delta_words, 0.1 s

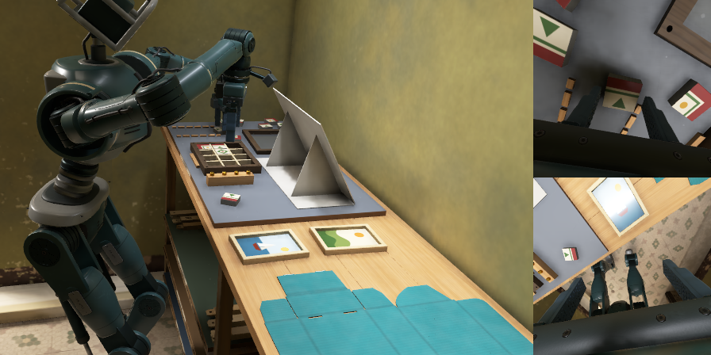R -48 414 1291, 0 100 0, -5 0 -100, 110. L -129 678 2149, 0 100 0, 48 -1 -88, 59. Base. Camera 1590, 3 38 92, 100 -8 0

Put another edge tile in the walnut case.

R right 0 L down 10 tipaway 0 B500500500
